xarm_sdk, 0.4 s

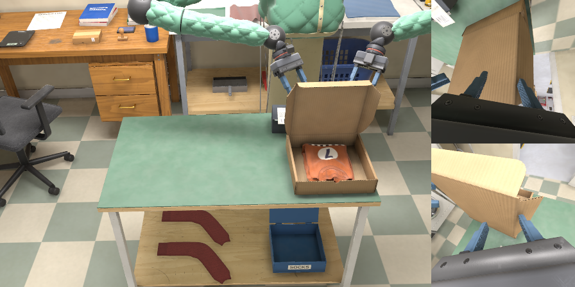R 635 -103 279, 58 40 -71, 57 -82 1, 66. L 634 124 280, 58 -40 -71, 57 82 0, 66. Base. Camera 2058 -354 1165, -78 -3 -62, -1 100 -4
right.set_servo_cartesian([635.2, -103.4, 279.1, 179.5, -44.8, 35.4])
right.set_gripper_position(508)
left.set_servo_cartesian([633.6, 124.0, 279.9, 179.9, 44.9, 145.1])
left.set_gripper_position(508)
base.move(0.0, 0.0, 0.0)

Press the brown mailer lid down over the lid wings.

right.set_servo_cartesian([636.6, -97.3, 279.3, 179.6, -44.9, 35.5])
left.set_servo_cartesian([635.6, 118.2, 279.9, 179.9, 45.0, 145.0])
base.move(0.0, 0.2, 0.0)
